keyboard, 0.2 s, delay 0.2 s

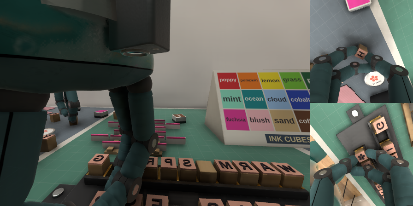R -36 90 68, 1 100 3, 50 -3 86, 0, tips 0 -15 145, 12 15 147, -12 -11 127. L -238 96 305, 0 100 0, 79 0 -62, 0, tips 0 14 145, 12 -15 146, -12 12 127. Base. Camera 124, 0 19 98, 100 0 0

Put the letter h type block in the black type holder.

R> z11 thumb 0 10 1 index 0 -5 -1
